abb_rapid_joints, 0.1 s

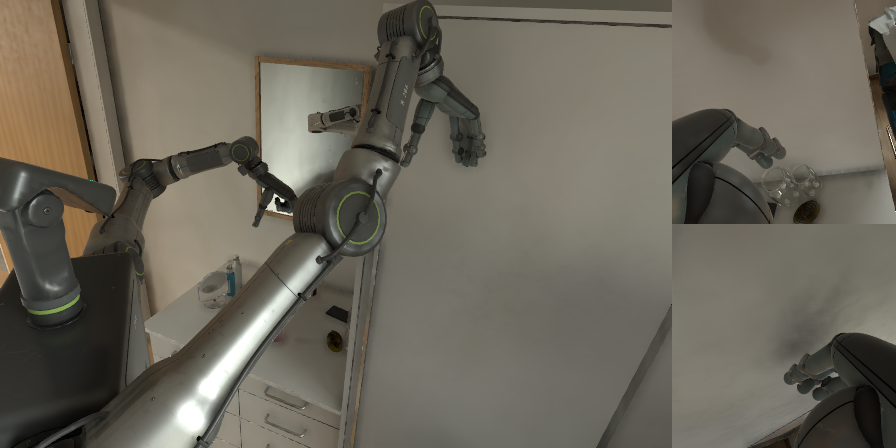R joints 122 7 34 13 -114 27, 708 48 879, 0 0 -100, 100 0 0, 114, tips 18 -13 147, 25 124 148, 5 125 149, -15 125 145, -33 123 122. L joints 24 96 109 106 -74 10, 516 497 557, -8 -9 -99, -94 35 4, 114, tips 18 13 147, 28 -124 148, 8 -124 149, -12 -47 79, -25 -46 71. Torso joints 861. Camera 223 -546 1058, 39 82 -41, 92 -40 7
T_ROB_R: MoveAbsJ [121.8,6.6,33.8,13.4,-114.2,27.0], vmax, fine, tool0;
T_ROB_R: g_MoveTo 114.2;
T_ROB_R: Set_thumb [17.7,-12.7,147.0];
T_ROB_R: Set_index [25.1,124.1,148.4];
T_ROB_R: Set_middle [4.7,124.6,149.1];
T_ROB_R: Set_ring [-14.9,125.1,144.7];
T_ROB_R: Set_little [-33.4,123.0,122.4];
T_ROB_L: MoveAbsJ [23.8,96.1,109.4,105.9,-73.5,9.6], vmax, fine, tool0;
T_ROB_L: g_MoveTo 114.2;
T_ROB_L: Set_thumb [17.9,12.9,146.9];
T_ROB_L: Set_index [28.2,-124.0,148.5];
T_ROB_L: Set_middle [7.7,-124.4,149.1];
T_ROB_L: Set_ring [-11.8,-47.4,78.9];
T_ROB_L: Set_little [-25.5,-46.3,71.5];
Set_torso [861.1];

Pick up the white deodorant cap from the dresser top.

T_ROB_R: MoveAbsJ [121.8,6.6,33.9,13.4,-114.3,27.0], vmax, fine, tool0;
T_ROB_L: MoveAbsJ [21.3,96.3,109.5,106.3,-70.9,6.2], vmax, fine, tool0;
T_ROB_L: Set_thumb [17.9,12.6,147.0];
T_ROB_L: Set_index [27.7,-124.0,148.5];
T_ROB_L: Set_middle [7.4,-124.5,149.1];
T_ROB_L: Set_ring [-11.9,-47.4,79.7];
T_ROB_L: Set_little [-25.1,-46.1,71.9];
